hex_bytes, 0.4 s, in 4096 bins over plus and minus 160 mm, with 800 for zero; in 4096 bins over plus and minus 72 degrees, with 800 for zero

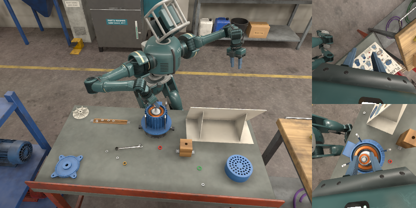R -13 847 877, 39 89 25, 54 0 -84, 33. L 515 752 1129, 20 96 -19, 55 -27 -79, 45. Base. Camera 1839, -1 69 72, 100 1 0

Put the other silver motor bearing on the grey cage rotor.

73A80598F800800800CBF800800800800800800973800800800
